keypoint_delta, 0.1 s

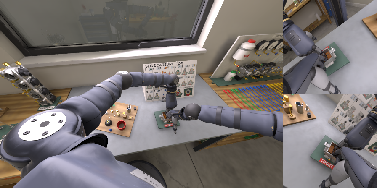R 190 581 261, -5 95 -30, -17 29 94, 70, tips 15 -12 123, 15 103 125, 6 44 74, -10 40 66, -21 40 59. L 170 586 388, -12 98 18, -13 -19 97, 71, tips 15 12 123, 15 -104 124, 6 -44 75, -9 -40 66, -21 -39 59. Base. Head 32 48. Camera 629, 0 74 67, 100 0 0

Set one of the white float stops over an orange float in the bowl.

R500500500501499496499501504t500500500i500506498m500500500r500500499l500500500 L500500500500499504501501496t500500500i499495498m500500500r500500499l500500500 B500500500
